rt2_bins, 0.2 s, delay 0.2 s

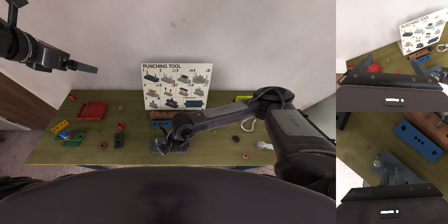R 311 22 58, 28 27 -92, 70 -71 0, 16. L 465 300 425, 64 -21 -74, -43 -89 -13, 110. Base. Head 0 57. Camera 124 2 652, 54 0 -84, 0 -100 0

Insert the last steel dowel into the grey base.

0 134 130 154 128 128 128 186 128 128 128 128 128 128 0 128 128 128 128 128
